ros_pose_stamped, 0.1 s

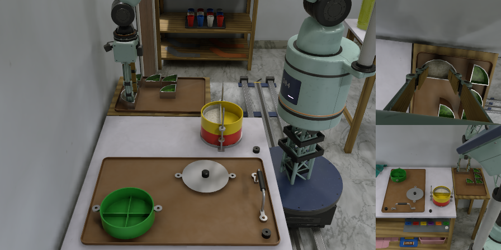R 783 -195 48, -1 0 -100, -42 -91 0, 70. Base. Camera 1088 1148 867, -31 -75 -59, -92 38 0
pose: {position: {x: 0.7827, y: -0.1948, z: 0.0476}, orientation: {x: -0.976, y: 0.217, z: 0.003, w: 0.000}}
gripper: {position: 0.0702}
base: {forward: 0.0000, left: 0.0000, turn_left: 0.000}

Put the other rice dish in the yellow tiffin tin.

pose: {position: {x: 0.7818, y: -0.1946, z: 0.0487}, orientation: {x: -0.976, y: 0.217, z: -0.001, w: 0.000}}
gripper: {position: 0.0911}
